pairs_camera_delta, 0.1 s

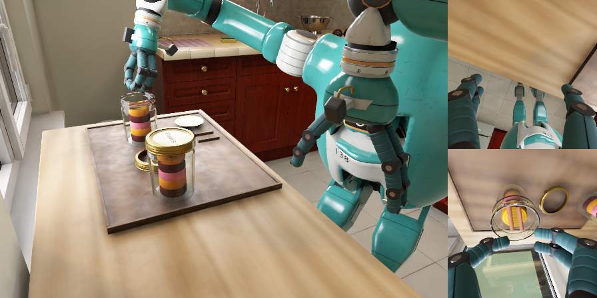R -212 -138 758, -24 96 14, 56 26 -78, 35, tips 0 -27 130, 12 25 131, -12 25 131. L 167 39 451, -2 89 45, -71 -33 63, 126, tips 0 75 145, 12 -74 147, -12 -74 147. Base. Camera 363, 2 -89 -45

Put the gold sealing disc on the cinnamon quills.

R: position x=+2 y=-20 z=-5 rotation rx=+9.8 ry=+4.3 rz=-6.2 grip=+6 thumb thumb_x=+0 thumb_y=-2 thumb_z=+0 index index_x=+0 index_y=+4 index_z=+0 middle middle_x=+0 middle_y=+4 middle_z=+0 | L: position x=+0 y=+0 z=+0 | base forward=+0 left=+0 turn_left=+0.0
